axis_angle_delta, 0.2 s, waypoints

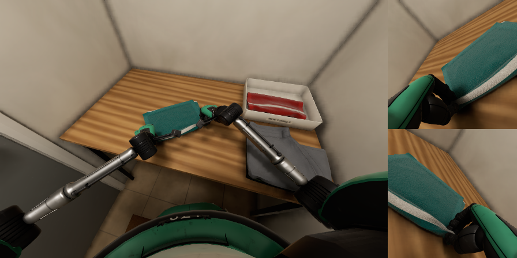R 501 -129 34, 13 5 -99, 94 31 14, 0, tips 18 44 123, 21 60 127, 4 56 126, -12 49 122, -27 51 109. L 427 112 32, 14 5 -99, -95 -26 -14, 0, tips 17 -45 122, 20 -60 127, 4 -55 125, -13 -50 121, -28 -52 109. Base. Head -7 49. Camera 101 -31 529, 59 -7 -80, -12 -99 -1

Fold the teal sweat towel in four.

right position: 0.0 0.0 -0.1; rotation: -0.25 0.96 0.14 0.1; thumb: 0.1 2.6 -1.4; index: -0.2 -2.3 -0.9; middle: 0.1 -0.9 -0.5; ring: 0.0 0.2 0.0; little: 0.0 0.2 0.0
left position: 0.0 0.0 0.0; thumb: 0.4 -3.3 -2.0; index: -0.1 2.7 -1.2; middle: 0.1 1.0 -0.5; ring: 0.0 -0.1 0.0; little: 0.0 0.0 0.0
